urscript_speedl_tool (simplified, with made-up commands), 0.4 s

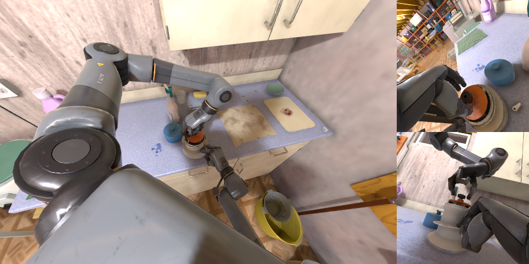R 26 588 308, -60 53 60, -5 -77 63, 0, tips 24 44 81, 24 50 125, 6 44 75, -13 40 67. L -21 486 361, -1 100 0, 91 1 41, 45, tips 17 -16 124, 26 -77 125, 6 -77 125, -13 -40 66. Base. Head 30 54. Camera 648, 0 81 59, 100 0 0

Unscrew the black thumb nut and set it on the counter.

right: speedl(in_tool([0.000, 0.000, 0.000, 0.00, 0.00, 0.00]), a=5)
right: rq_move(255)
right: set_thumb([0.000, 0.000, 0.000])
right: set_index([0.000, 0.000, 0.000])
right: set_middle([0.000, 0.000, 0.000])
right: set_ring([0.000, 0.000, 0.000])
left: speedl(in_tool([0.005, 0.003, 0.012, 0.00, 0.00, -0.02]), a=5)
left: rq_move(175)
left: set_thumb([0.000, -0.014, 0.000])
left: set_index([-0.001, 0.017, 0.000])
left: set_middle([0.000, 0.017, 0.000])
left: set_ring([0.000, 0.000, 0.000])
set_base([0.000, 0.000, 0.000])
set_head([0.00, 0.00])
